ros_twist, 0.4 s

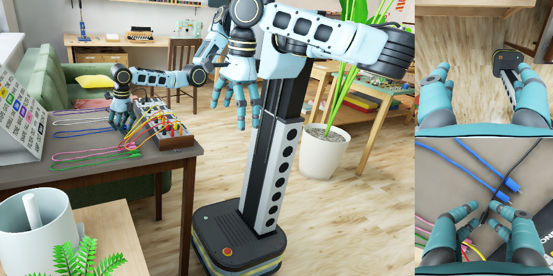R 542 -166 32, 4 -5 -100, -83 -56 0, 17, tips 19 -16 131, 19 17 131, -19 16 131, -19 -17 131. L 368 363 291, 0 0 -100, 0 -100 0, 112, tips 19 66 131, 19 -66 131, -19 -66 131, -19 66 131. Base. Camera 699 867 525, -42 -79 -46, -90 43 8

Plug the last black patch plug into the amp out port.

right_twist: {linear: {x: -0.008, y: 0.003, z: 0.003}, angular: {x: -0.08, y: -0.02, z: -0.52}}
right_gripper: {position: 0.017}
right_thumb: {thumb_x: 0.000, thumb_y: 0.000, thumb_z: 0.000}
right_index: {index_x: 0.000, index_y: 0.000, index_z: 0.000}
right_middle: {middle_x: 0.000, middle_y: 0.000, middle_z: 0.000}
right_ring: {ring_x: 0.000, ring_y: 0.000, ring_z: 0.000}
left_twist: {linear: {x: 0.000, y: 0.000, z: 0.000}, angular: {x: 0.00, y: 0.00, z: 0.00}}
left_gripper: {position: 0.112}
left_thumb: {thumb_x: 0.000, thumb_y: 0.000, thumb_z: 0.000}
left_index: {index_x: 0.000, index_y: 0.000, index_z: 0.000}
left_middle: {middle_x: 0.000, middle_y: 0.000, middle_z: 0.000}
left_ring: {ring_x: 0.000, ring_y: 0.000, ring_z: 0.000}
cmd_vel: {linear: {x: 0.000, y: 0.000}, angular: {z: 0.000}}
